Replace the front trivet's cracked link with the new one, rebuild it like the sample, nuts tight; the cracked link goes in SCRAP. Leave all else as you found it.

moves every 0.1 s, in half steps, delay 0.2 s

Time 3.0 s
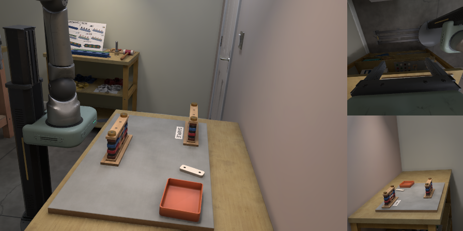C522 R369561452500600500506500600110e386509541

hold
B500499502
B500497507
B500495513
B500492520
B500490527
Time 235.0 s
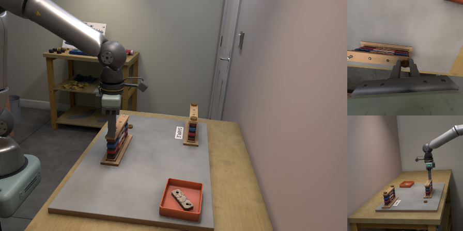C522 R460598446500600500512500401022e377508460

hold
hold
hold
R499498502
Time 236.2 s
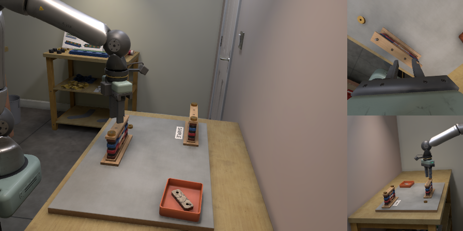C522 R462593463500600500574499433036e375508460

R507508576502402501500
R506508573502402501500
R507512576500402500500
R506514575500402500500
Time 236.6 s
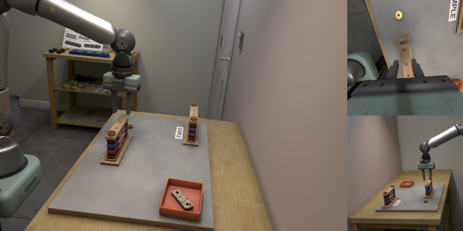C522 R463594480500600500600500503036e377509466

R506518573500404500500
R505520572500404500500
R505528571500402500500
R505536566500402500500
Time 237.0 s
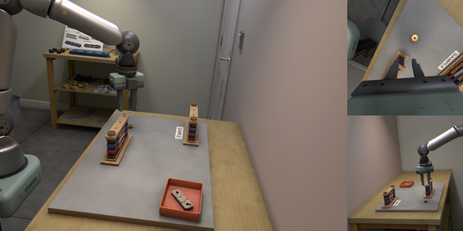C522 R464598497500600499571500571036e381510473

R505546553502402501500
R503556541502408501500
R503558523500442500500
R501550507500476500500
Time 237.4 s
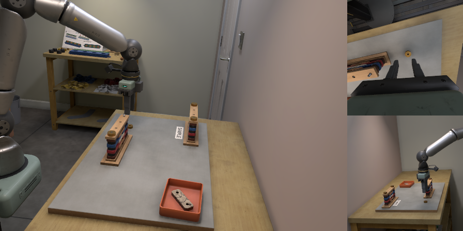C522 R465608509500600500504500600036e387513480

R498530499
hold
hold
hold
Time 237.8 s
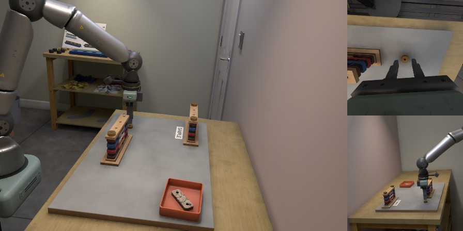C522 R465615510500600500494500600036e390514483

R503514499
R503526499
R501530498
R501526498
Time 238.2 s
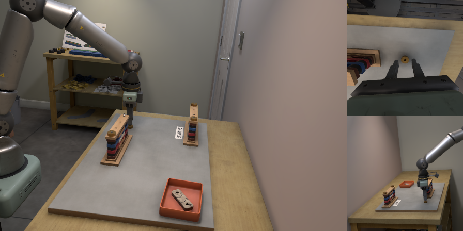C522 R465618510500600500494500600036e391515484

R500514500
R500504500
hold
R500500500500498500485
